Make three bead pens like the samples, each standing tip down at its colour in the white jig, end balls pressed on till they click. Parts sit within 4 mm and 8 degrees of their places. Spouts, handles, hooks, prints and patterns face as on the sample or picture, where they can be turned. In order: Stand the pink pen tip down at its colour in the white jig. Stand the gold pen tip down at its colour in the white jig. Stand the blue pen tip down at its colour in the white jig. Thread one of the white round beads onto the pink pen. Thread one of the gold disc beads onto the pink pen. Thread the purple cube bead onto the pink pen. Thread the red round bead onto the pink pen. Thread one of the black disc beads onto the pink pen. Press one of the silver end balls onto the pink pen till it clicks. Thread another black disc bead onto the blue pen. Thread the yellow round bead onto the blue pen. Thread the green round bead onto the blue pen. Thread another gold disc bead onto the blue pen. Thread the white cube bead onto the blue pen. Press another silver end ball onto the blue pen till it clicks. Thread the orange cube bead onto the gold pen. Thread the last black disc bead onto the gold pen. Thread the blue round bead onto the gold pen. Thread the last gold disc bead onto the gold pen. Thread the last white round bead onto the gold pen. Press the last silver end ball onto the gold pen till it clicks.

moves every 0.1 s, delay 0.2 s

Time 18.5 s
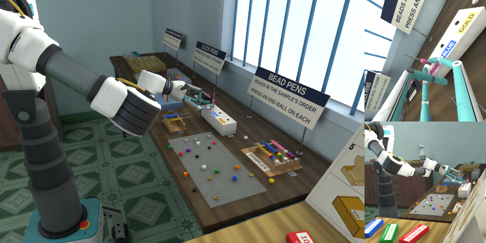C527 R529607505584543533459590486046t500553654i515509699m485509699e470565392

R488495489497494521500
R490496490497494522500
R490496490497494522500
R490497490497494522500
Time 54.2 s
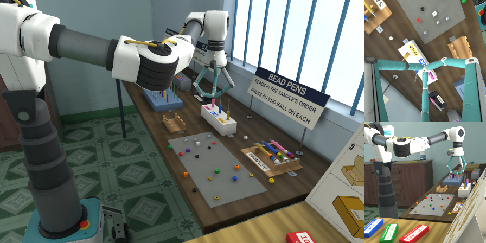C527 R531596487499600500425499566010t500488666i509505667m490505667e482538411

R505489540
R504494528
R502498519
R501499512
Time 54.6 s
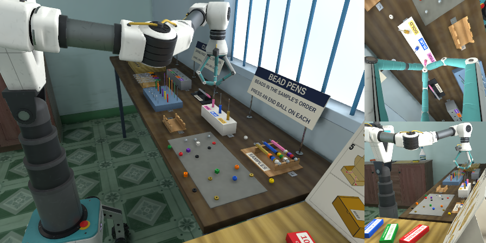C527 R533592502500600500423500564010t500488666i509505667m490505667e481532425

R500499508
hold
hold
hold
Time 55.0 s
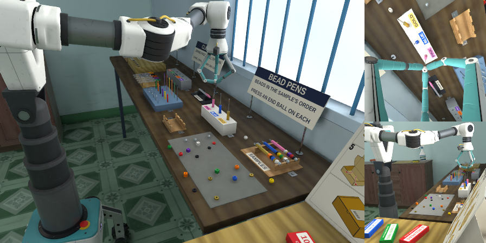C527 R534592506500600500423500564010t500488666i509505667m490505667e479530432

R498499501
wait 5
R498505500
R497511500
R497515500
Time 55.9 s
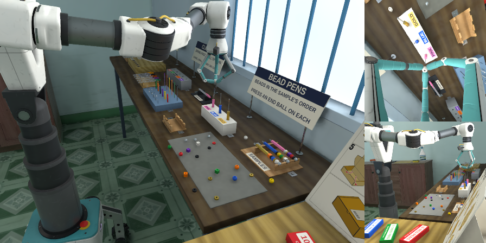C527 R534592506500600500423500564010t500488666i509505667m490505667e479530432

R498516501
R498517501
R498519501
R498524501
